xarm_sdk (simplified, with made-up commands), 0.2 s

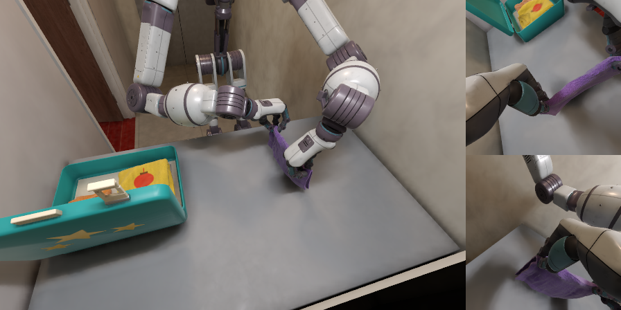R 521 43 148, -1 38 -93, -1 93 38, 0, tips 20 43 154, 31 61 154, 5 61 154. L 727 42 146, 0 37 -93, -1 93 37, 0, tips 21 -45 155, 29 -64 155, 6 -63 154. Base. Camera 1044 -305 690, -61 21 -76, 31 95 2
right.set_servo_cartesian([521.0, 42.9, 148.1, 158.0, -0.2, -179.5])
right.set_gripper_position(0)
right.move_thumb(20.5, 43.0, 154.3)
right.move_index(30.8, 61.1, 154.3)
right.move_middle(5.1, 61.3, 153.8)
left.set_servo_cartesian([727.1, 41.7, 146.2, 158.5, 0.3, -179.4])
left.set_gripper_position(0)
left.move_thumb(20.5, -44.8, 154.9)
left.move_index(29.2, -63.9, 155.2)
left.move_middle(5.9, -63.0, 154.0)
base.move(0.0, 0.0, 0.0)

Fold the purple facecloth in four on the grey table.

right.set_servo_cartesian([520.8, 32.9, 144.6, 156.4, -0.2, -179.5])
right.move_thumb(24.7, 72.8, 143.3)
right.move_index(28.5, 43.6, 146.3)
right.move_middle(6.1, 54.7, 150.3)
left.set_servo_cartesian([727.2, 32.2, 142.6, 156.2, 0.3, -179.4])
left.set_gripper_position(4)
left.move_thumb(24.1, -77.3, 142.8)
left.move_index(28.7, -44.3, 147.3)
left.move_middle(6.5, -55.9, 150.4)
